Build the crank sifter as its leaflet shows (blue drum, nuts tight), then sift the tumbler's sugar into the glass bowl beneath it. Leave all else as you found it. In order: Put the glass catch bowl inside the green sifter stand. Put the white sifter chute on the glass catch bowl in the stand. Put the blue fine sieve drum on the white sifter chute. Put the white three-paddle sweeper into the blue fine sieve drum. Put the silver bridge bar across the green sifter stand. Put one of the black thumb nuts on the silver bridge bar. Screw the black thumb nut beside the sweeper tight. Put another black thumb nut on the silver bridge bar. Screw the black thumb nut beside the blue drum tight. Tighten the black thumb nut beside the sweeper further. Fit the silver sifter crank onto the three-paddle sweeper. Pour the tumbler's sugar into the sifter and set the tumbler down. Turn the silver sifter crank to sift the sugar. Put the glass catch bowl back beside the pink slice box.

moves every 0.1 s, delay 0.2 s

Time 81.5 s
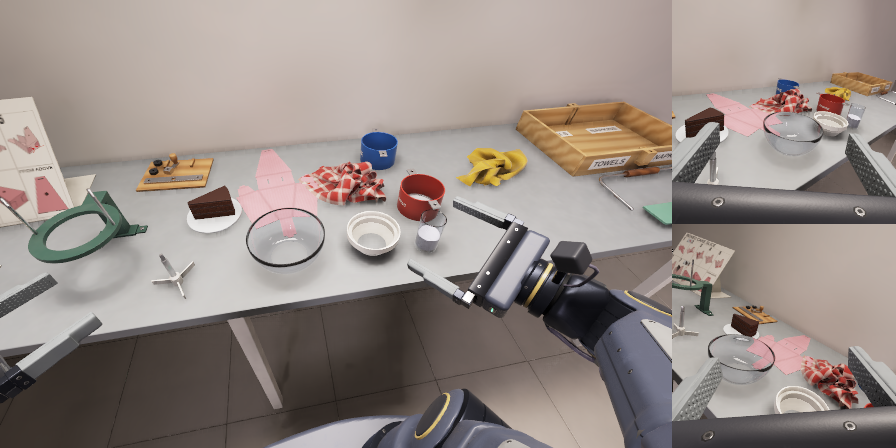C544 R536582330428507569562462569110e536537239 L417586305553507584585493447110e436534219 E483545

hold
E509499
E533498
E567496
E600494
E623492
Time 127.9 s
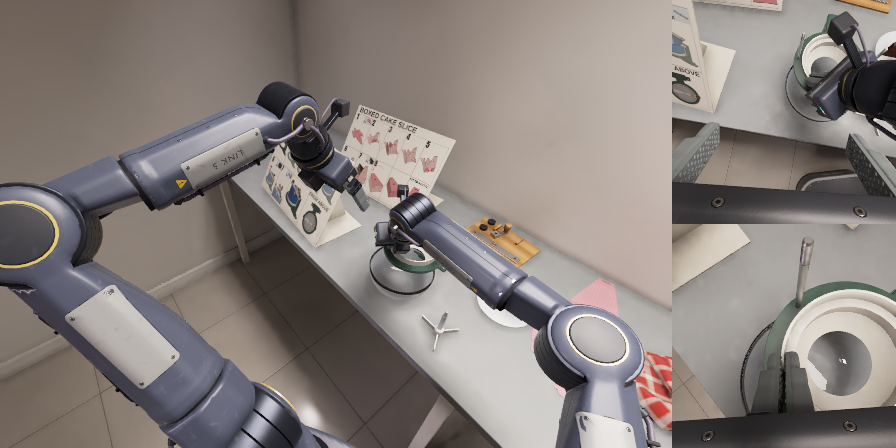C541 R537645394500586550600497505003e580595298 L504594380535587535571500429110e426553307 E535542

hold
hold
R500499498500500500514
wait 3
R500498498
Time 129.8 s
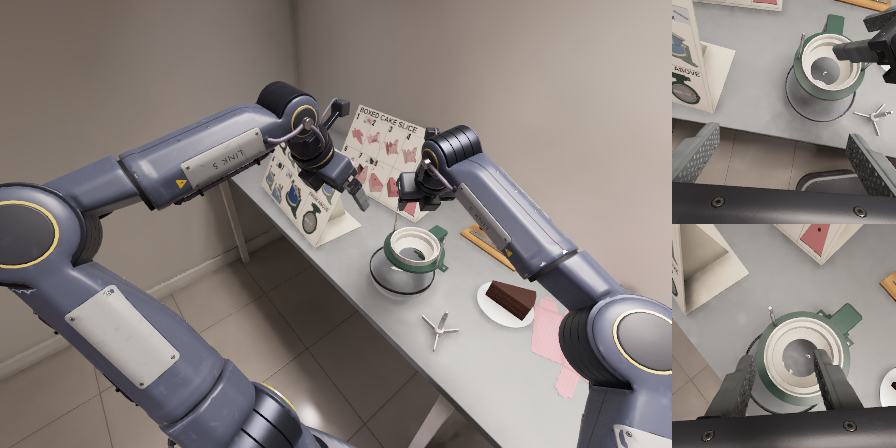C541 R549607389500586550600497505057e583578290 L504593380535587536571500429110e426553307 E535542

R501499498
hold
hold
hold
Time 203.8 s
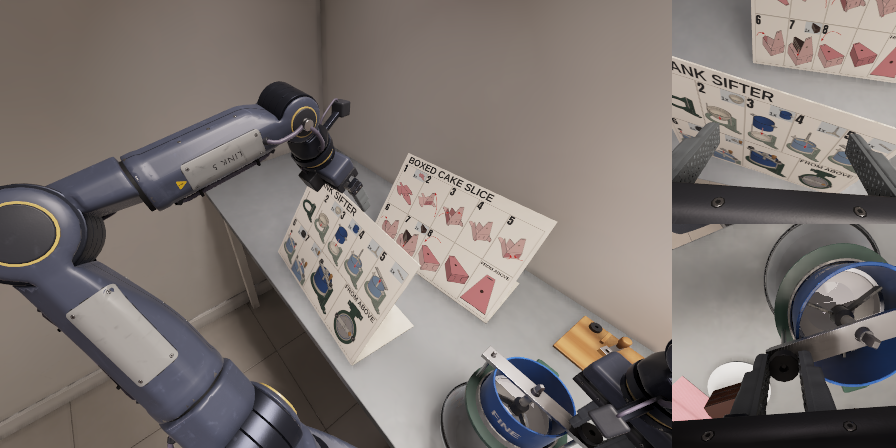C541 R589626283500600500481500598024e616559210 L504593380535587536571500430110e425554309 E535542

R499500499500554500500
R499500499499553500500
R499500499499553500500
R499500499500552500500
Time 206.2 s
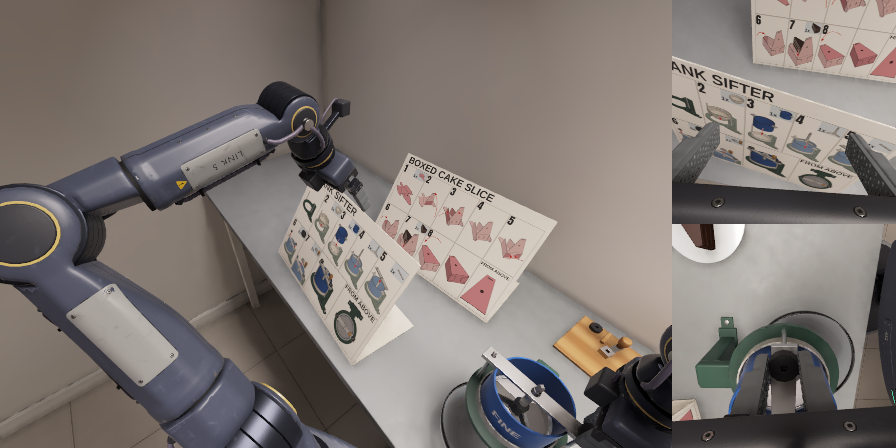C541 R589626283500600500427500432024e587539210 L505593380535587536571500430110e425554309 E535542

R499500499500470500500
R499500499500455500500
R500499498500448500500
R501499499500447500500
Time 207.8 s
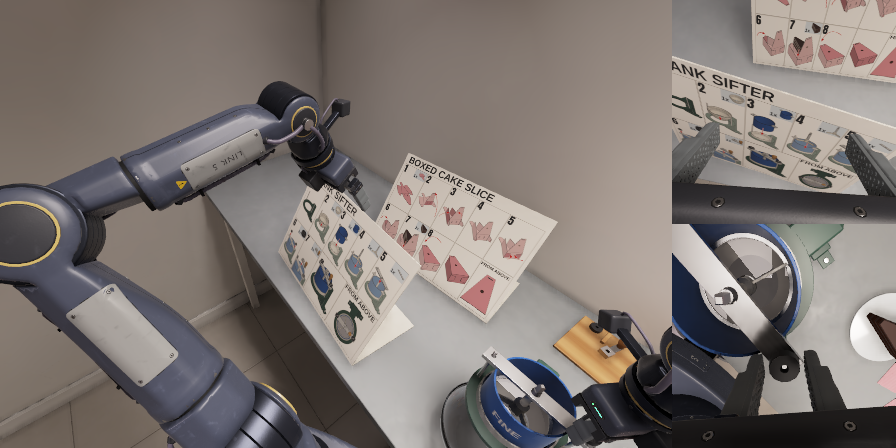C541 R589626283500600500596500527034e597545208 L505593380535587536571500430110e425554309 E535542

R500500499500449500500
R499500498500449500500
R499500498500449500500
R500500499500448500500
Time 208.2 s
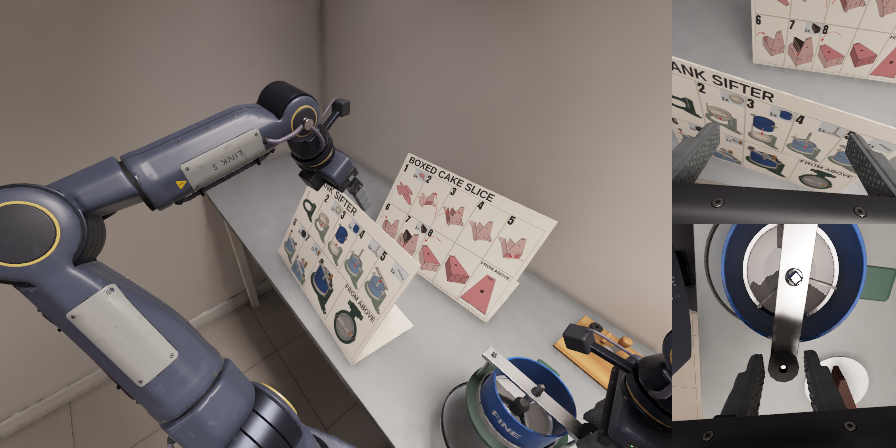C541 R589626283500600500550500586034e607551208 L505593380535587536571500429110e425554309 E535542

R500500499500448500500
R500499499500449500500
R499499499500450500500
R499499499500449500500
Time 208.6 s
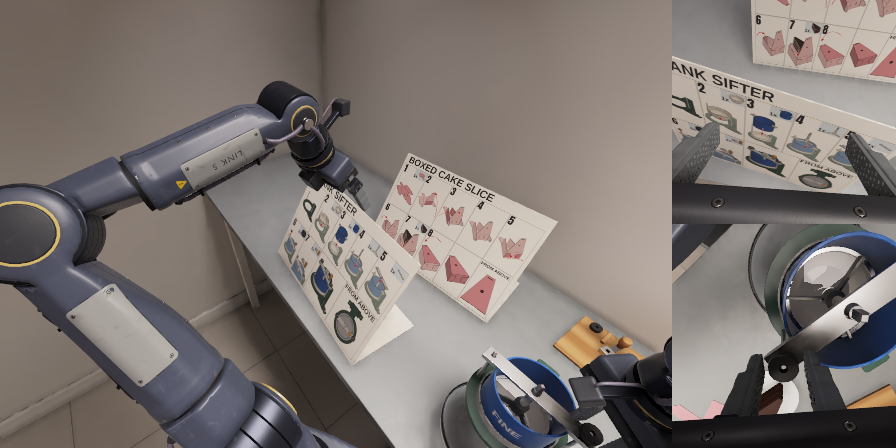C541 R589626283500600500475500597034e619562211 L504593380535587536571500429110e425554309 E535542

R500500499500448500500
R500500499500448500466
R499500499500448500500
R499500498500452499500
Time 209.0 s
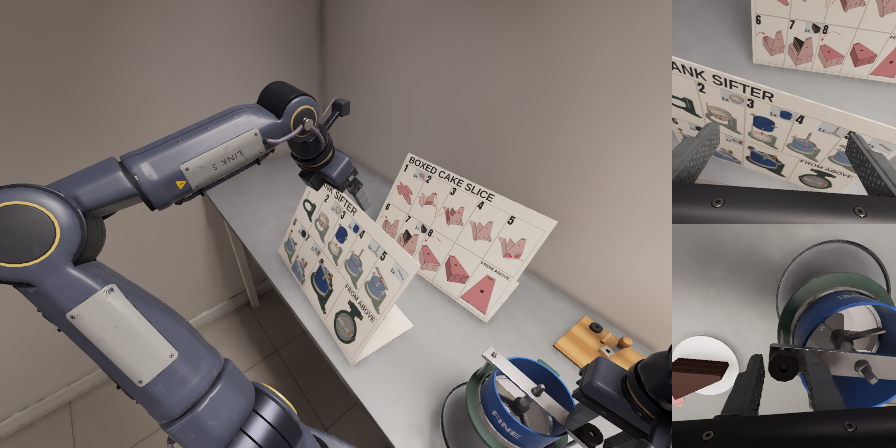C541 R589626283499600500414499551034e628575216 L504593380535587536571500429110e425554309 E535542

R499500498500471499500
R499499499500489500500
hold
hold
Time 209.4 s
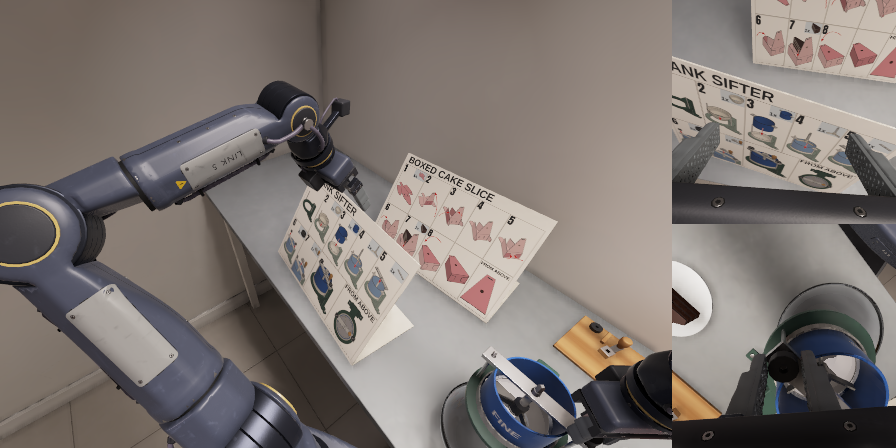C541 R589626283500600500400500498024e632581219 L504593380535587536571500429110e425554309 E535542

hold
hold
R499499499500522500500
R499499499500544500500
R499499499500552500500
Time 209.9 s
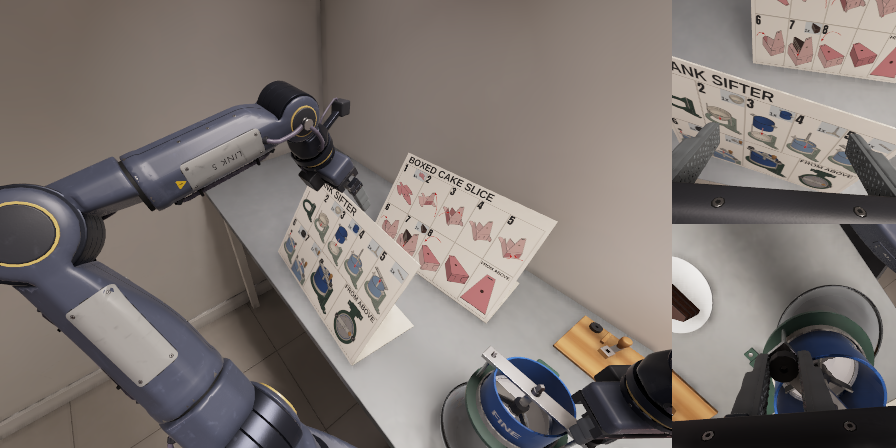C541 R589626283500600500401500511023e630579218 L504593380535587536571500430110e424554309 E535542

R499499499500553500500
R499499499500553500500
R499499499500553500500
R499499499500553500500
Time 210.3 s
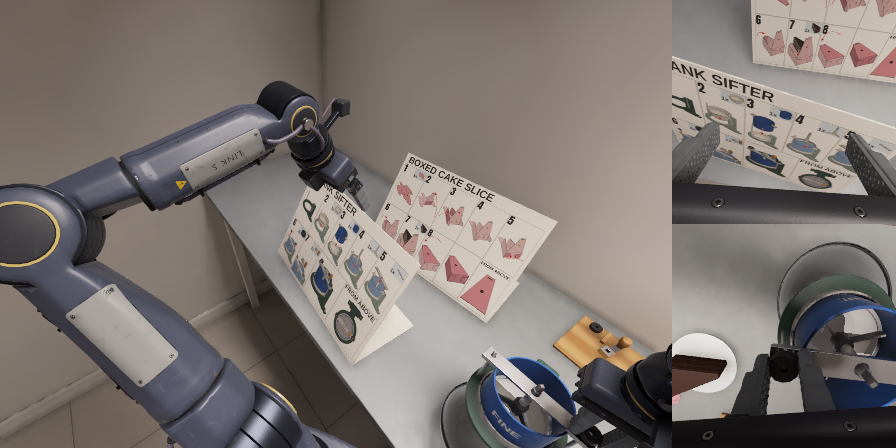C541 R589626283500600500438500578023e622567212 L504593380535587536571500430110e425554309 E535542

R499499499500552500500
R499499499500553500500
R499499499500554500500
R499499499499552500500
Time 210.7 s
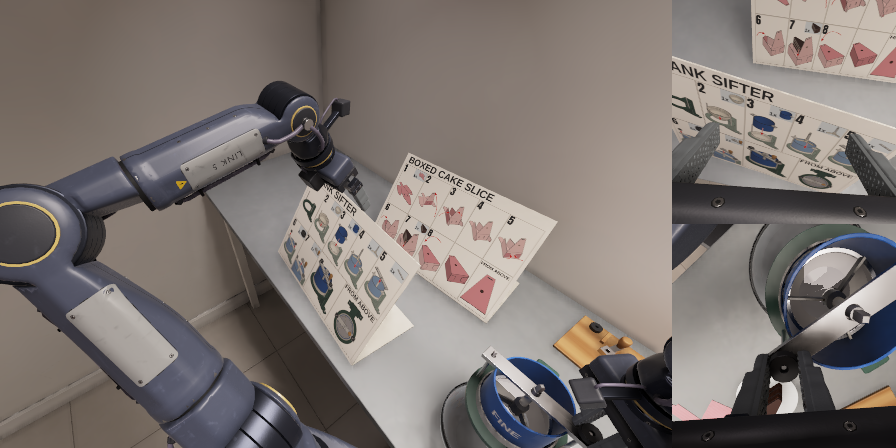C541 R589626283500600500513500599023e611555209 L504593380535587536571500430110e425554309 E535542

R499499499499553500500
R499499499500554500500
R499499499500553500500
R499499499500553500500
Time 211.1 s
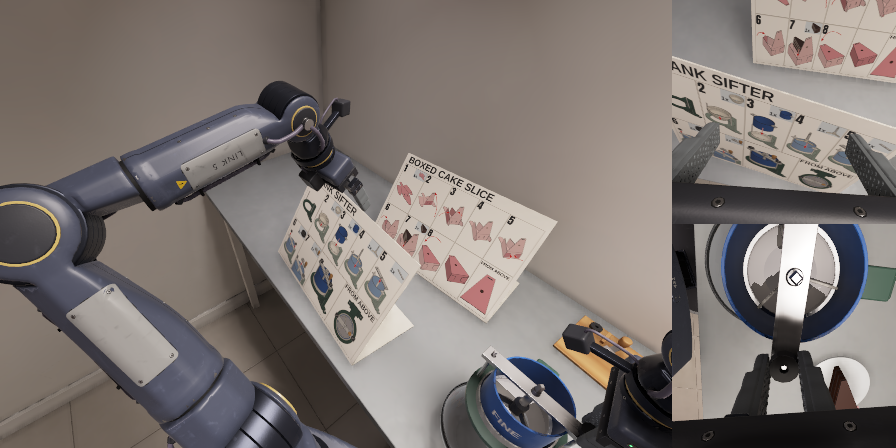C541 R589626283500600500580500560023e600546208 L505593380535587536571500430110e425554309 E535542

R499499499499553500500
R499499499499553500500
R499499499500553500500
R499499499500553500500
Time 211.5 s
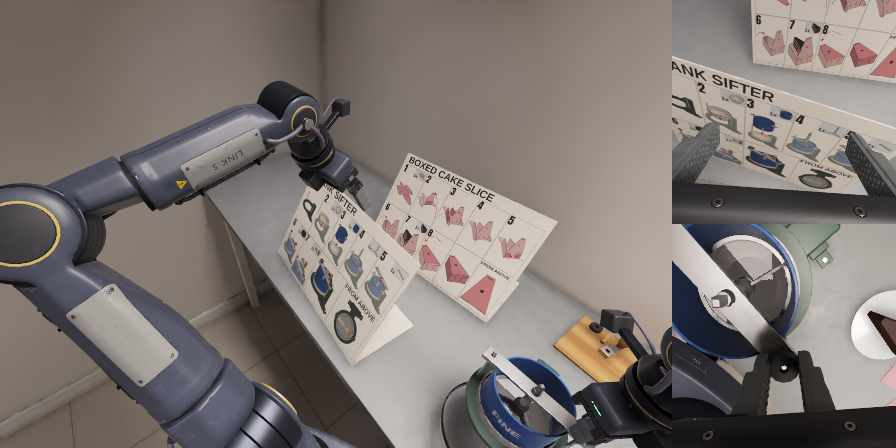C541 R589626283500600500599500485023e593542209 L505593380535587536571500430110e425554309 E535542

R499499499500553500500
R499499499500553500500
R499499499500554500500
R499499499500552500500
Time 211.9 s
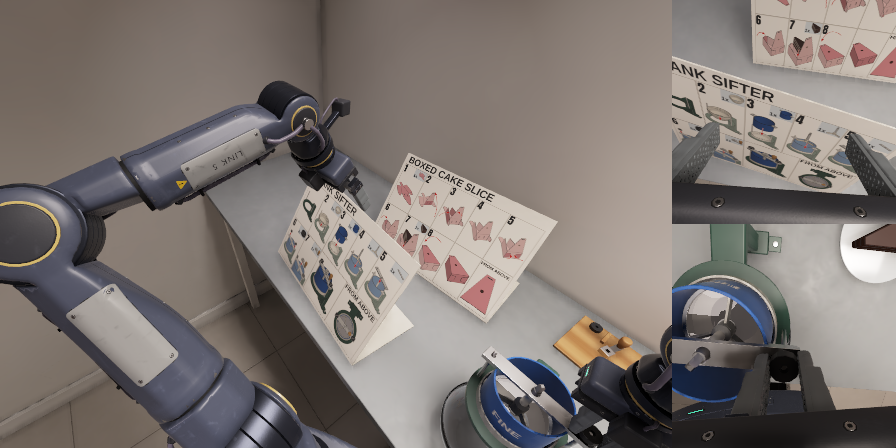C541 R589626283500600500558500418023e590541210 L505593380535587536571500430110e425554309 E535542

R499499499500552500500
R499499499500554500500
R499499499500554500500
R499499499500553500500
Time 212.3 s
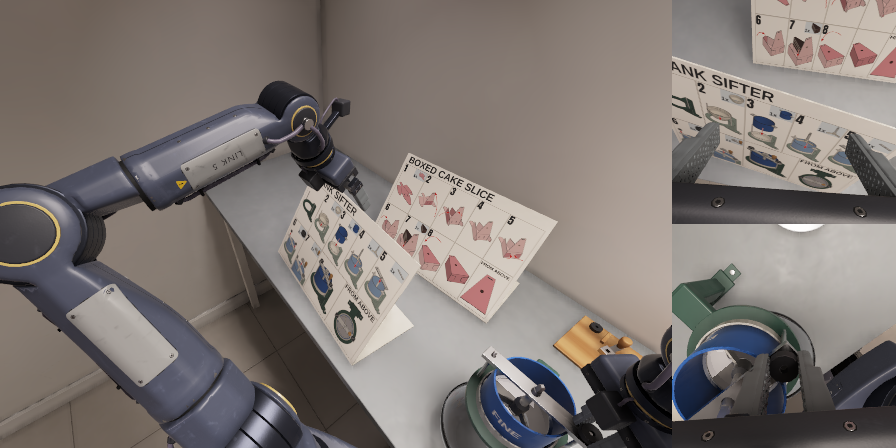C541 R589626283500600500482500402023e588540210 L505593380535587536571500430110e425554309 E535542

R499499499500549500500e502501501
R499499499500530500500
hold
hold
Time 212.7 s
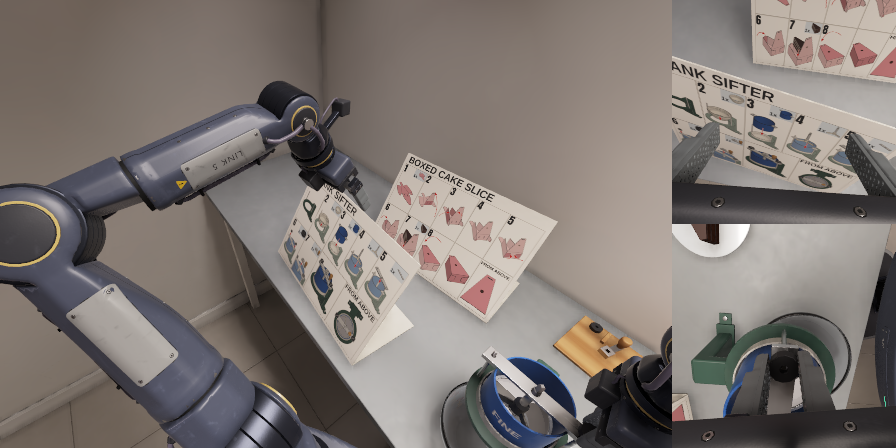C541 R589626283500600500426500433023e588540210 L505593380535587536571500430110e425554309 E535542

R499499499500500500500
hold
R499499499500499500511
R499499499500494500500
R499499499500486500500
R499499499500470500500
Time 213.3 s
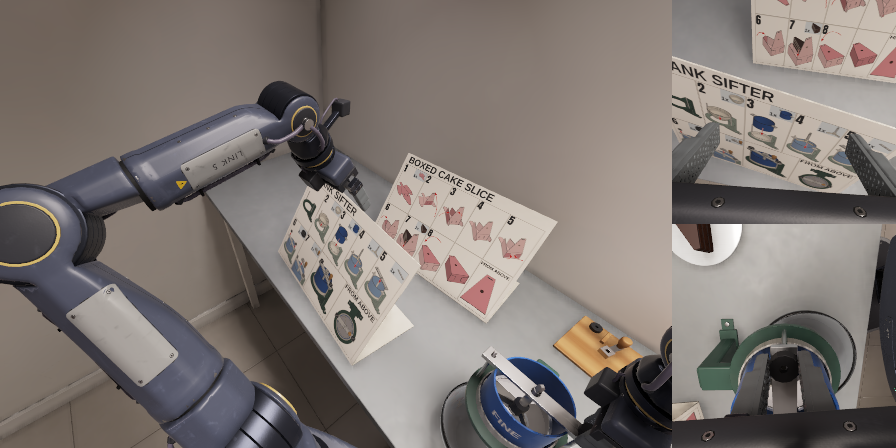C541 R589626283500600500426500433023e588540210 L505593380535587536571500430110e425554309 E535542

R499499499500455500500
R500500499500450500500
R500500499500449500500
R500500498500449500500
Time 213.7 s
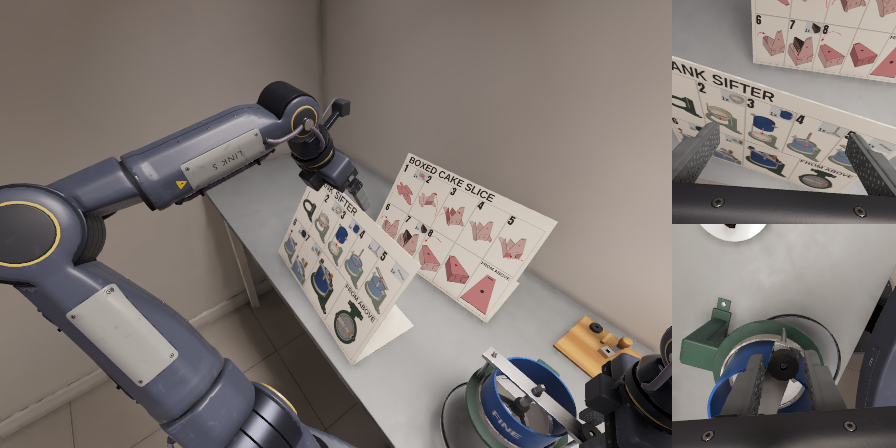C541 R589626283500600500468500405034e589540210 L505593380535587536571500430110e425554309 E535542

R500500498500448500500
R500499499500449500500
R500499499500448500500e508504499
R500500499500449500500
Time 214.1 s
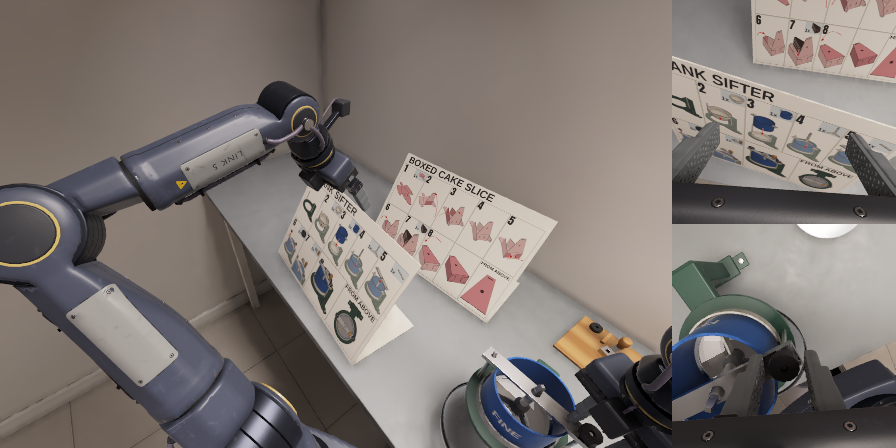C541 R589626283500600500543500410034e590541210 L505593380535587536571500430110e425554309 E535542

R500500498500449500500
R499499499501448500500
R499499499501448500500
R500500498500448500500e512506499
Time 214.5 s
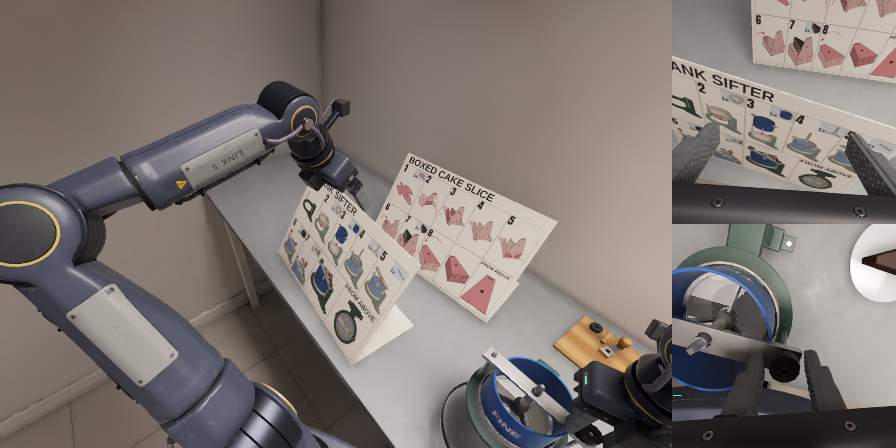C541 R589626283500600500594500466034e593542209 L505593380535587536571500429110e425554309 E535542

R500500498500449500500
R500500499500449500500
R500499499500449500500
R500499499500448500500e522515500
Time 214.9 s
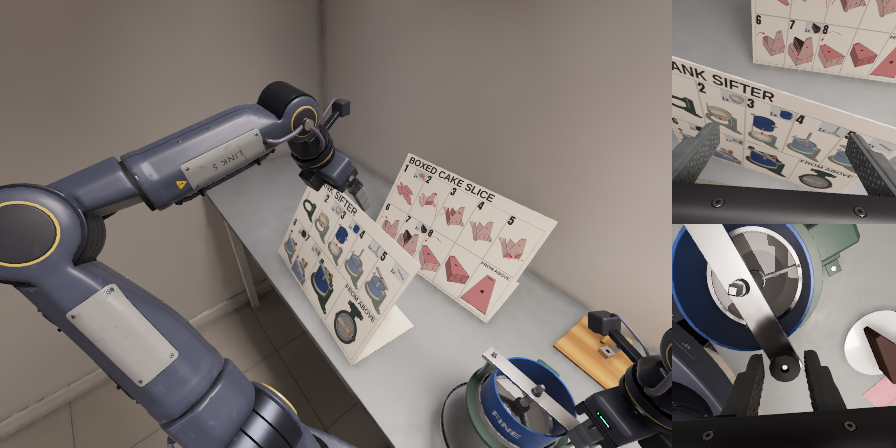C541 R589626283500600500591500541034e598545209 L505593380535587536571500429110e425554309 E535542

R500500499500448500500
R500500498500448500500
R499499498500448500500
R499500499500448500500
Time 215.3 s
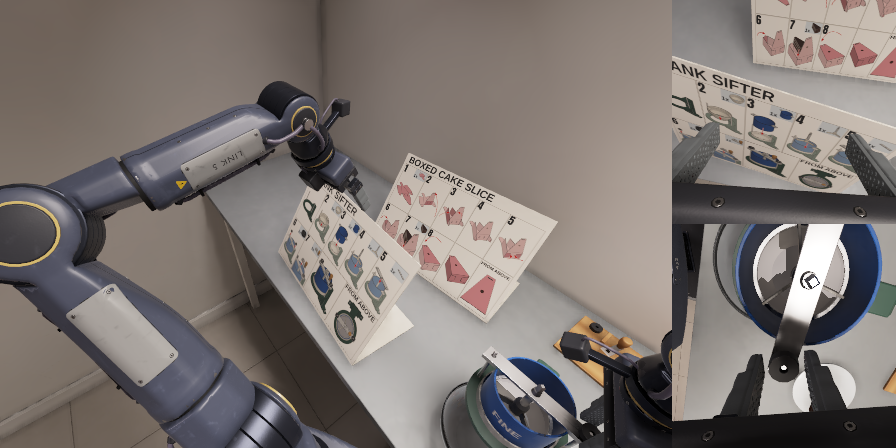C541 R589626283500600500536500593034e608552209 L505593380535587536571500429110e425554309 E535542

R500500499500449500500
R500499499500449500500
R499499498500448500500
R499500499500448500500
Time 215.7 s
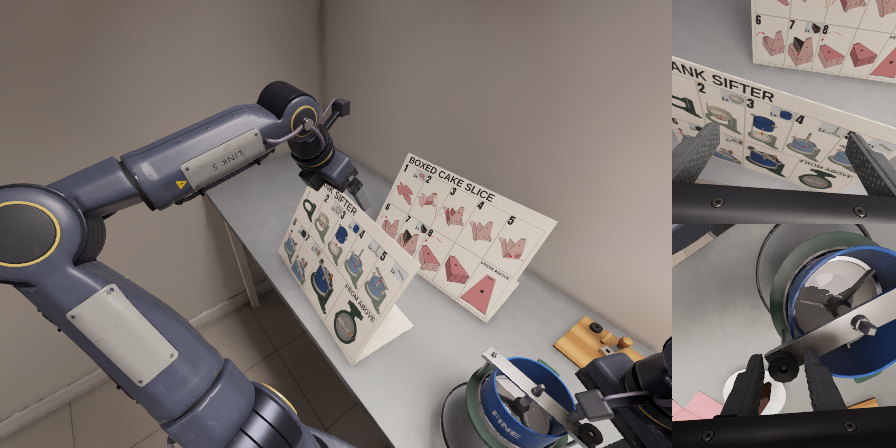C541 R589626283500600500460500592034e620563211 L505593380535587536571500429110e425554309 E535542

R500500499500449500466
R500500499500449500500
R499500499500451500500
R499500499500470499500
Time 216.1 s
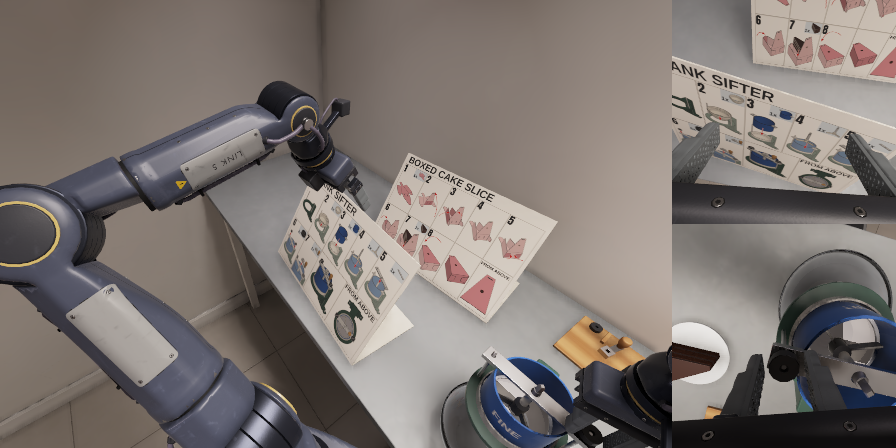C541 R589626283500600500407499537032e629576216 L504593380535587536571500429110e425554309 E535542

hold
hold
hold
hold
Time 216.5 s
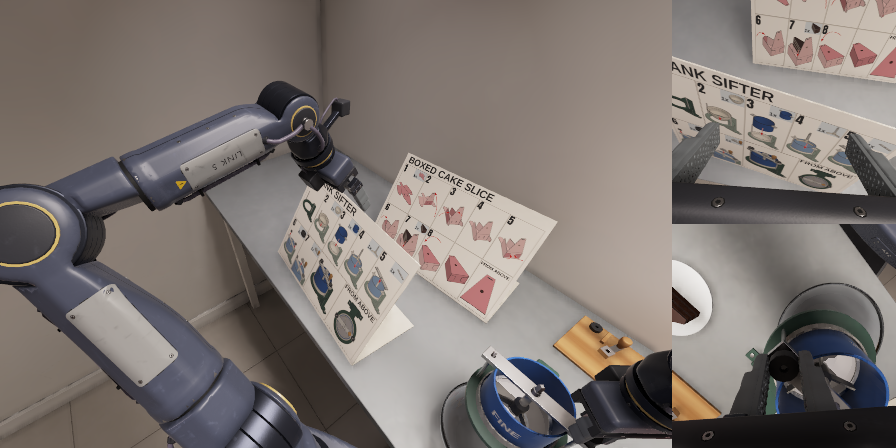C541 R589626283500600500400500501025e631580218 L504593380535587536571500430110e425554309 E535542

hold
R499500499500522500500
R499500499500544500500
R499500499500552500500
R499500499500553500500
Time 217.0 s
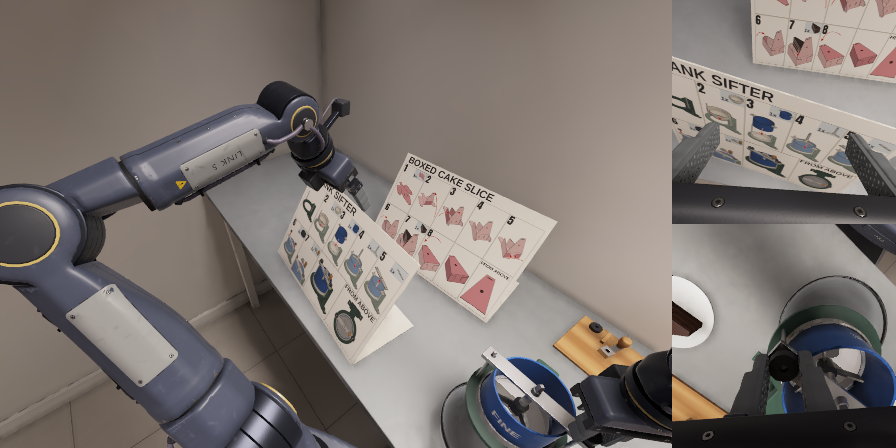C541 R589626283500600500405500533025e628575216 L504593380535587536571500430110e425554309 E535542

R499500499499553500500
R499500499499554500500
R499500499500554500500
R499500499500552500500
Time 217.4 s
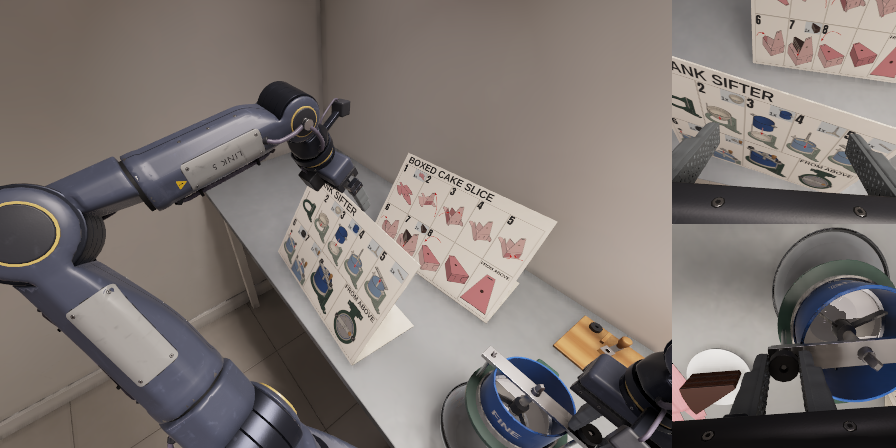C541 R589626283500600500458500591025e619562211 L504593380535587536571500430110e425554309 E535542

R499500499500552500500
R499500499500553500500
R499500499500552500500
R499500499500553500500
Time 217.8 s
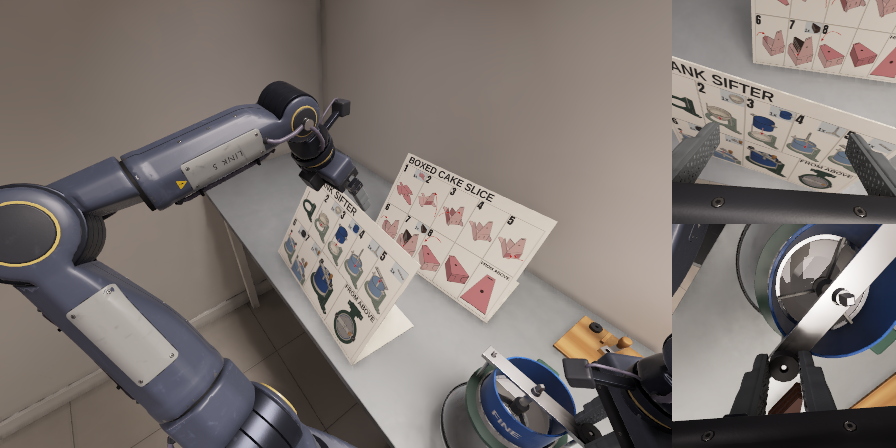C541 R589626283500600500535500594025e607551209 L505593380535587536571500430110e425554309 E535542

R499500499499554500500
R499500499499553500500
R499500499500552500500
R499500499500552500500
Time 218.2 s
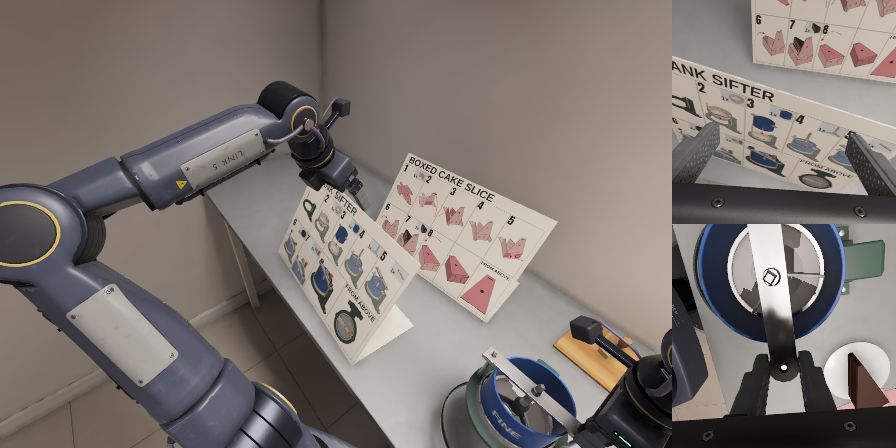C541 R589626283500600500592500540025e597544209 L505593380535587536571500430110e425554309 E535542

R499500499500553500500
R499500499500553500500
R499500499500553500500
R499500499500554500500
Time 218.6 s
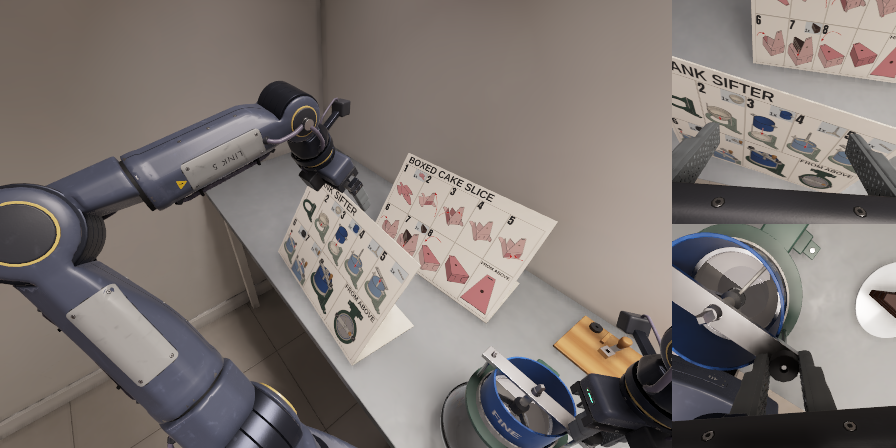C541 R589626283500600500593500463025e592542209 L505593380535587536571500430110e425554309 E535542

R499500499500552500500
R499500499500552500500
R499500499500553500500
R499500499500552500500
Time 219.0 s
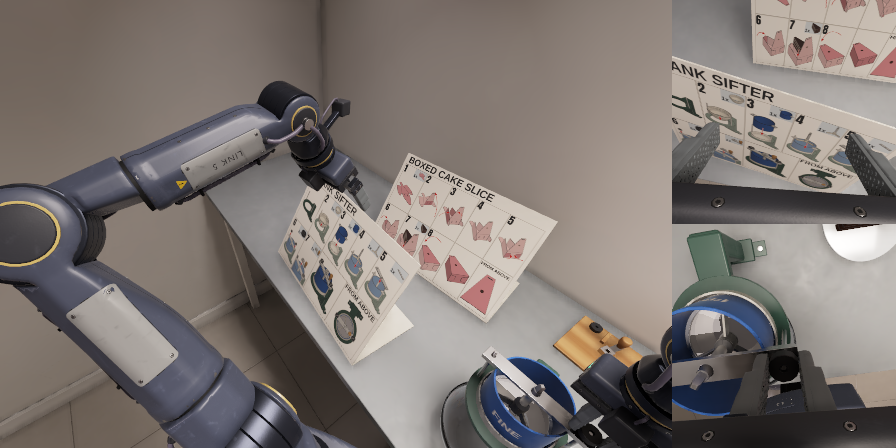C541 R589626283500600500538500407025e589540210 L505593380535587536571500430110e425554309 E535542

R499500499500553500500
R499500499499553500500
R499500499499552500500
R499500499500549500500
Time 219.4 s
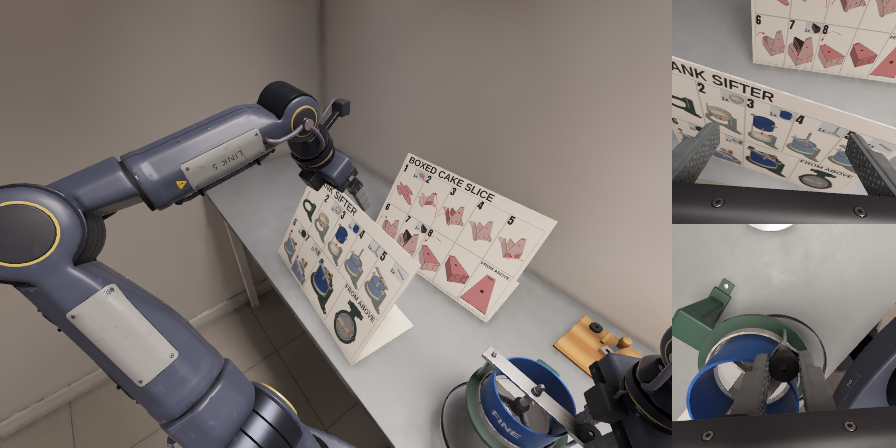C541 R589626283500600500460500408025e588540210 L505593380535587536571500430110e425554309 E535542

R499500499500532500500
hold
hold
hold
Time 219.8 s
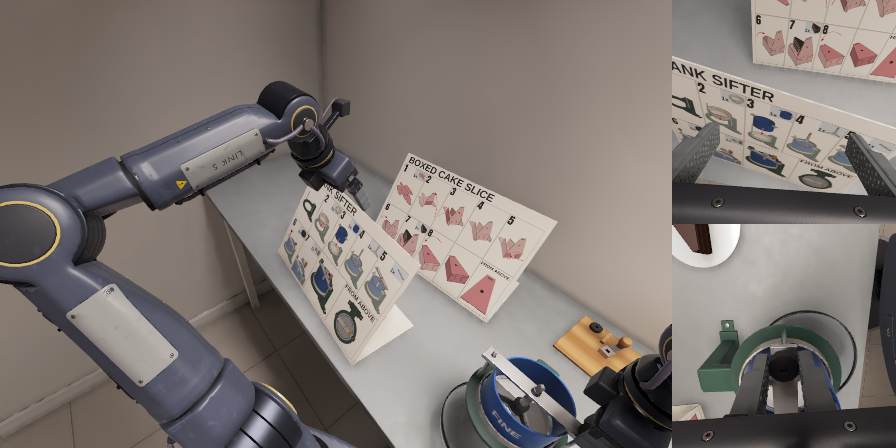C541 R589626283500600500423500437025e587539210 L505593380535587536571500430110e425554309 E535542

R499500499500500501513
hold
hold
hold
hold
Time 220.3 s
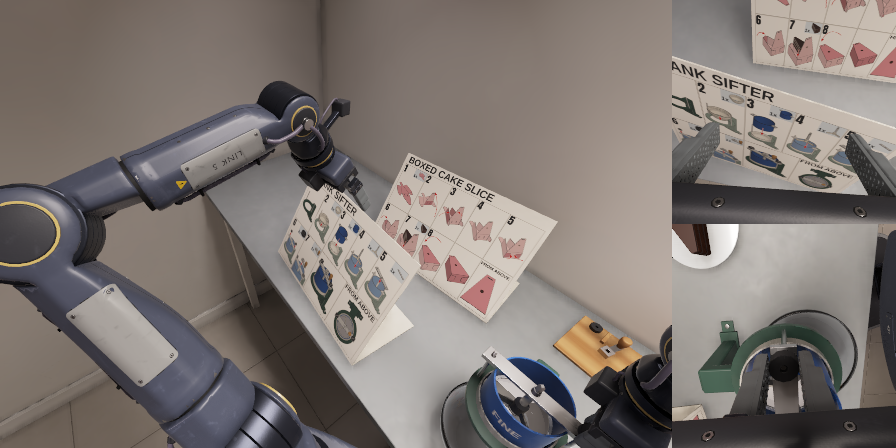C541 R589626283500600500423500437034e587539210 L505593380535587536571500430110e425554309 E535542

hold
R500497499500488500500e503502499
R500494499500467500500
R500492498500451500500
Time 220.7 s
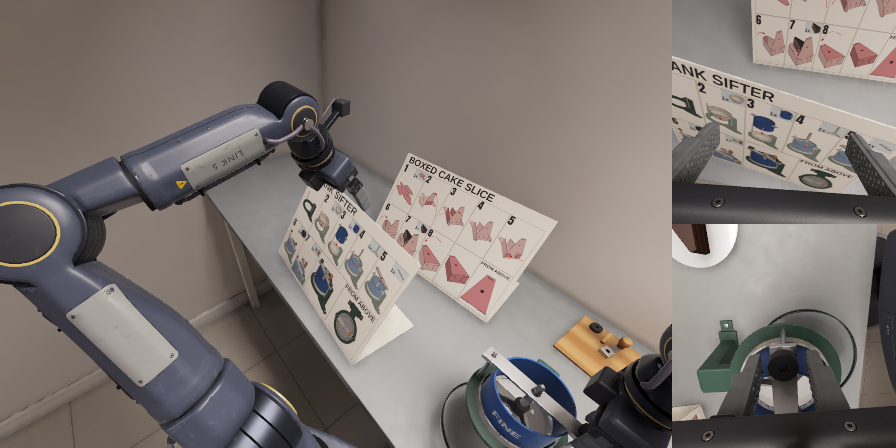C541 R589626283500600500427500432038e588540210 L505593380535587536571500430110e425554309 E535542

R500491498501446500500
R500491499501447500500
R500491499500447500500
R500492499500448500500
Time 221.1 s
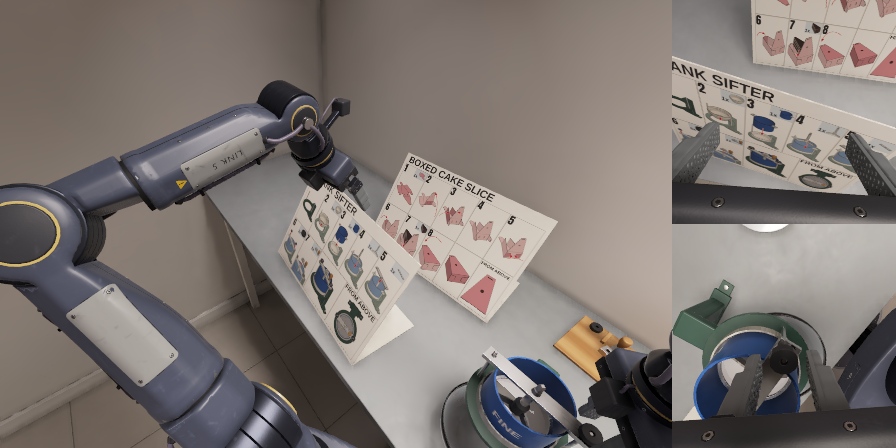C541 R589622283500600500495500400038e587539209 L505593380535587536571500429110e425554309 E535542

R499492499500447500500
R499491498501446500500
R500491499501446500500e500500497
R496484505502460498523
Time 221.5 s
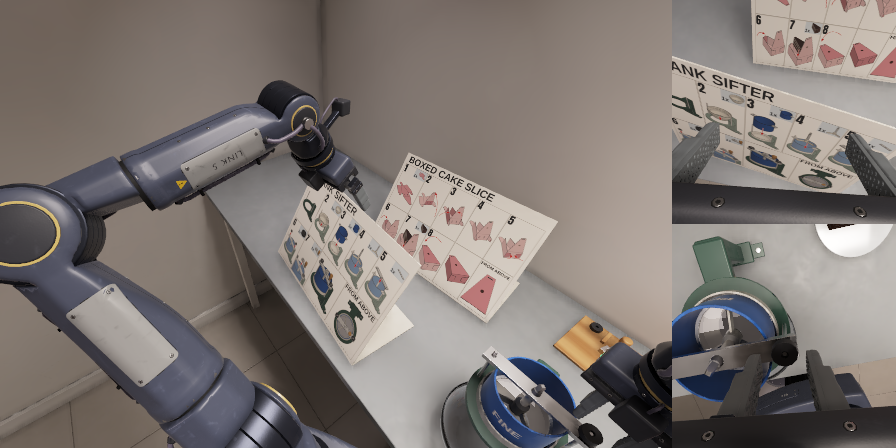C541 R589619283500600500567500426038e586539208 L505593380535587536571500430110e425554309 E535542

R490473515505487496500
R482468527508505495532
R476473536510512494500
R480483532509510495500
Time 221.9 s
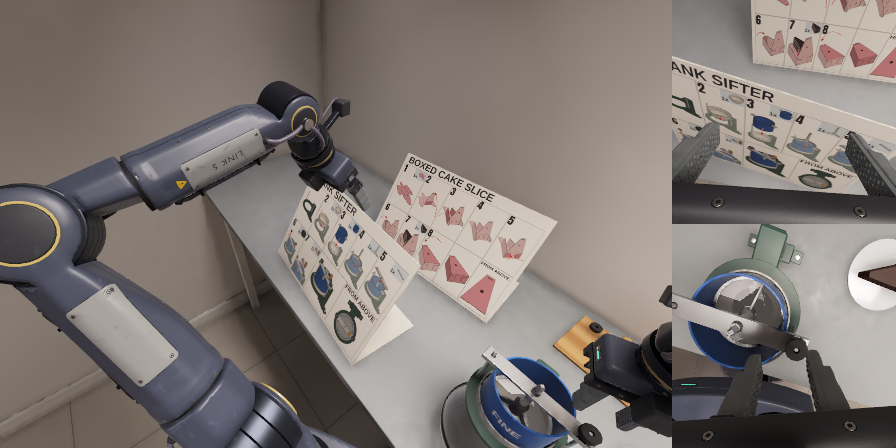C541 R585609290505600507586499449038e587540209 L505593380535587536571500430110e425554309 E535542

R490493515505505498500
hold
hold
hold
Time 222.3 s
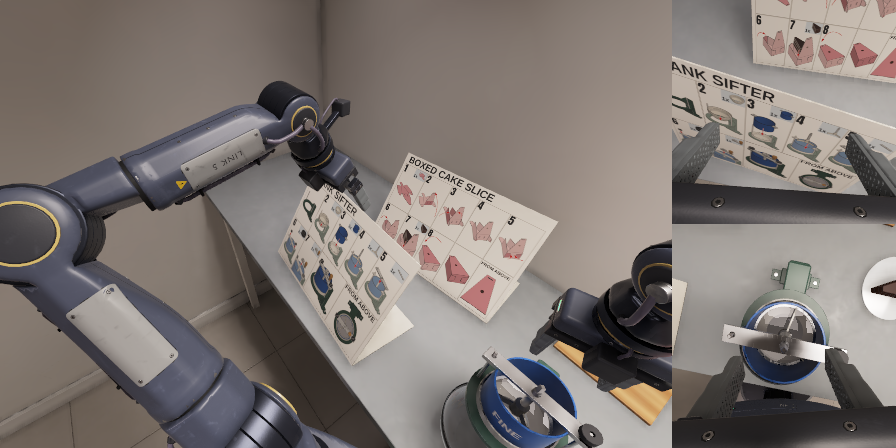C541 R579605298510599514581500441070e592541214 L505593380535587536571500429110e425554309 E535542

hold
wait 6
R501500498
hold
R500499498
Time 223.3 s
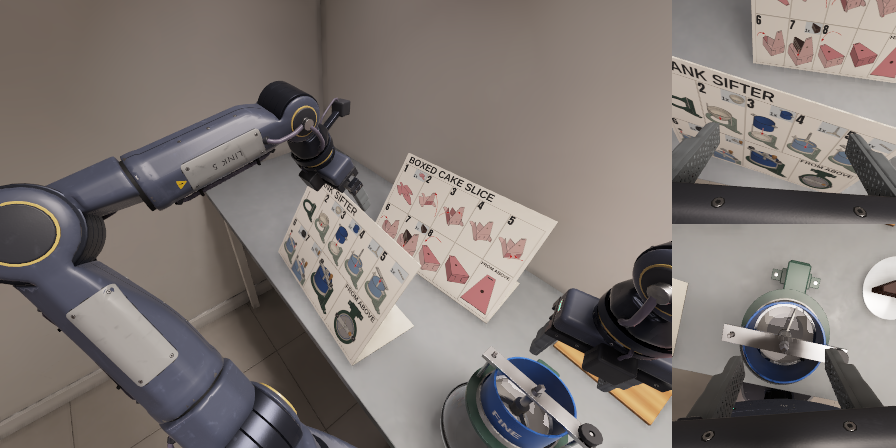C541 R579605298510599514581500441070e592541214 L505593380535587536571500430110e425554309 E535542

hold
R508505504501498499500
R524516514503493499500
R537524520505489499497
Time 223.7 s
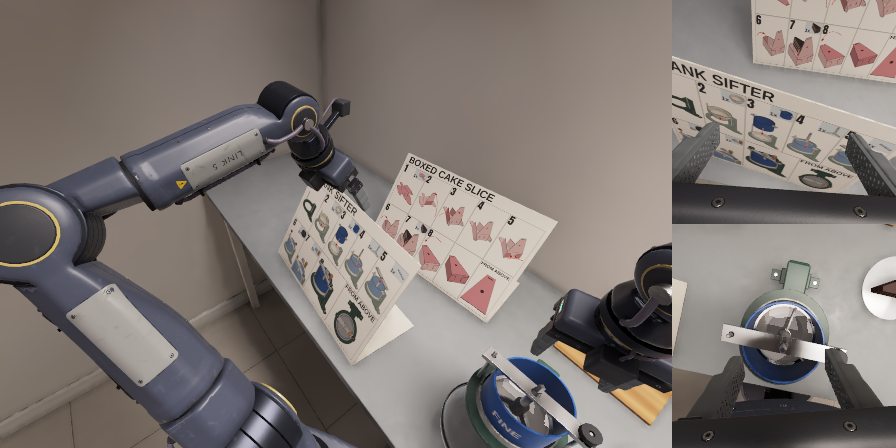C541 R581605299510598515582500442070e592541214 L505593380535587536571500430110e425554309 E535542

R540526522506488499500
R540526522506488499500e528517510
R538525522506489499500
R539525523506489499496
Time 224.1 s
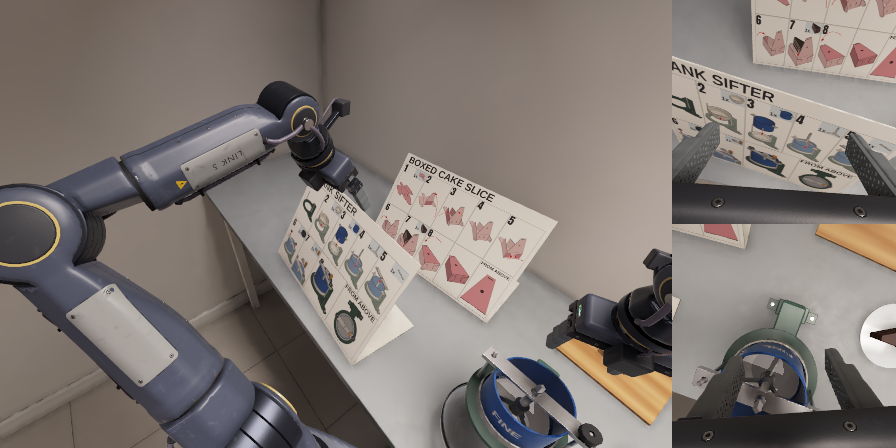C541 R597617309508597523590503457067e602547218 L505593380535587536571500429110e425554309 E535542

R539524522506488498500
R539525522506488498500
R538525522506489499500
R539525522506489499496
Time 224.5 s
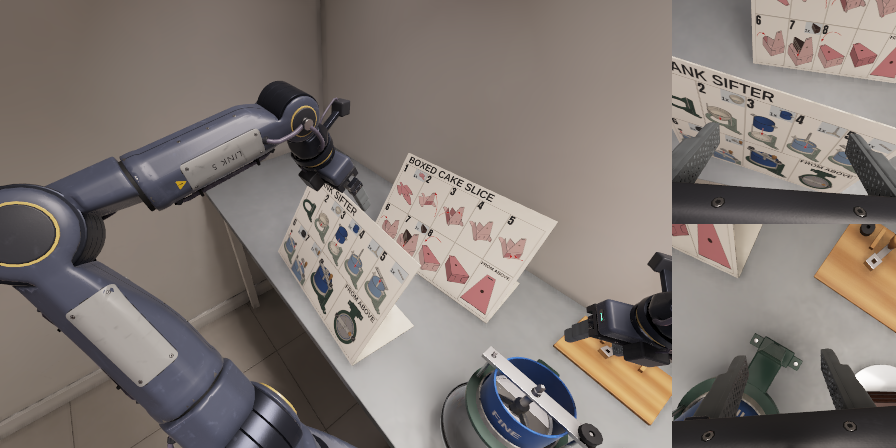C541 R614628319505595532596504474063e614556223 L504593380535587536571500429110e425554309 E535542

R539525522506488498500
R539525522506488498500
R539525522506489499500
R538524522506489499500
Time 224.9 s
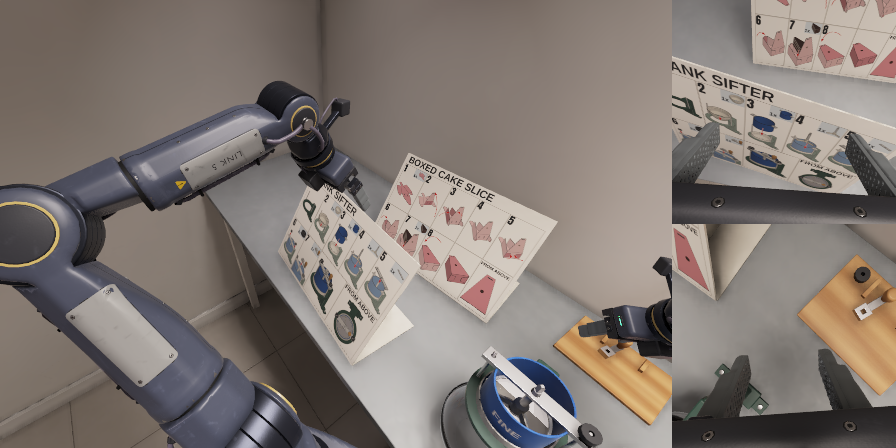C541 R631639329500592540600504492059e625571229 L504593380535587536571500429110e425554309 E535542

R538524522506489499500
R539525523506488498500
R538524523506488498500
R538524523506488499500
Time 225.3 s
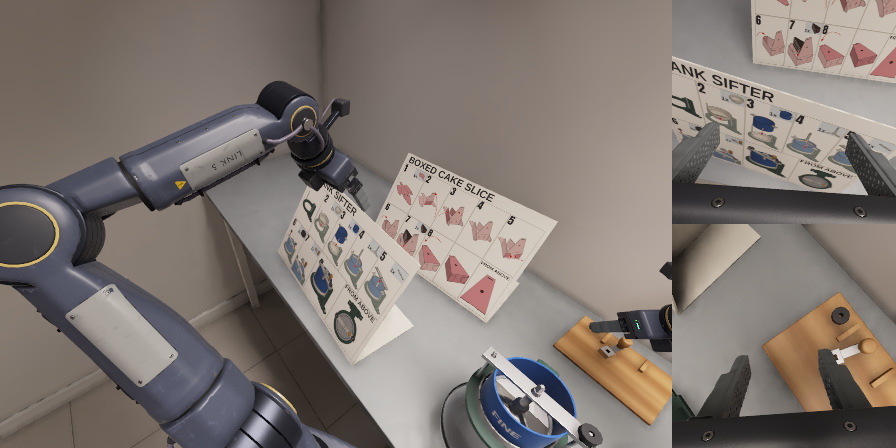C541 R647650339493588546600503509059e633589236 L504593380535587536571500429110e424554308 E535542

R538524523506489499500
R529520517504492499500
R512509507502496499500
R502500501
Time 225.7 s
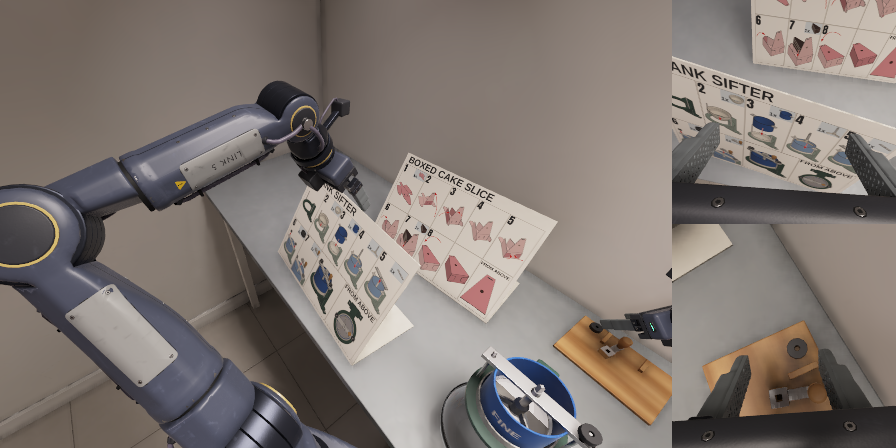C541 R663661348486585551597501525059e634607249 L504593379535587536571500430110e424554308 E535542

hold
hold
hold
hold
R498498500
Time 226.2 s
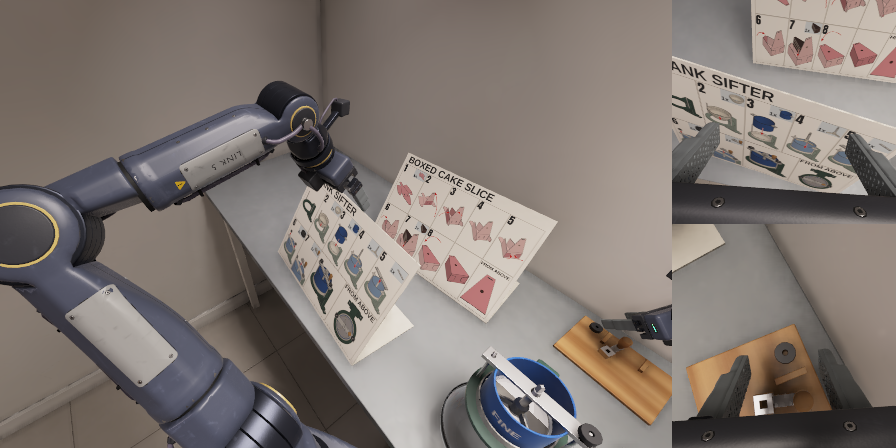C541 R664661348486585551597500526059e634607250 L504593379535587536571500430110e424554308 E535542

hold
R499499500
hold
hold
